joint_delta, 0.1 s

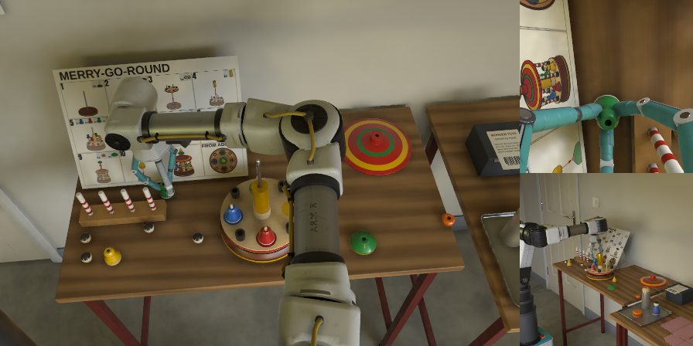R joints 100 19 -101 91 93 -80 -69, 639 1 36, 0 0 -100, -77 64 0, 14, tips 0 -12 198, 12 7 199, -12 7 199. Torso joints 263. Base. Camera -40 -152 979, 58 -7 -81, -18 -98 -4

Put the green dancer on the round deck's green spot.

R528527522507526467460486t500510497i485491494m514491495 B500500500
